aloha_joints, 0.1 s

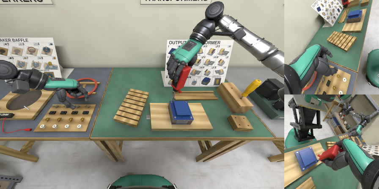R joints 83 41 -63 78 116 -104 -80, 478 -160 243, 0 1 -100, -57 82 1, 35, tips 20 22 124, 19 73 126, 3 72 125, -12 66 122, -28 67 109. L joints 9 57 8 121 85 -83 -14, 402 264 165, -12 -12 -99, -71 70 1, 26, tips 15 -18 125, 15 -75 126, 6 -43 74, -10 -40 66, -22 -39 60. Torso joints 281. Base. Head 0 42. Camera 121 0 516, 68 0 -73, 0 -100 0
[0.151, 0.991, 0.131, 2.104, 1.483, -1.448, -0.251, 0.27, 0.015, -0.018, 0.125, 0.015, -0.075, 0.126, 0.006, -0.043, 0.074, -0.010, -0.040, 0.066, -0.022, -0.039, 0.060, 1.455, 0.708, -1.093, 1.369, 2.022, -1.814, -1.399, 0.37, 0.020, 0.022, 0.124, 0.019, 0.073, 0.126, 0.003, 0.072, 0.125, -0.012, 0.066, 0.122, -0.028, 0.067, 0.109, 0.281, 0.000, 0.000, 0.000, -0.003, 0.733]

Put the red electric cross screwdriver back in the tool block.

[0.149, 0.991, 0.134, 2.106, 1.484, -1.448, -0.251, 0.27, 0.015, -0.018, 0.125, 0.015, -0.075, 0.126, 0.006, -0.043, 0.074, -0.010, -0.040, 0.066, -0.021, -0.039, 0.060, 1.461, 0.706, -1.090, 1.367, 2.023, -1.821, -1.393, 0.21, 0.017, 0.054, 0.113, 0.020, 0.052, 0.120, 0.003, 0.061, 0.121, -0.012, 0.066, 0.122, -0.028, 0.067, 0.109, 0.281, 0.000, 0.000, 0.000, -0.003, 0.733]
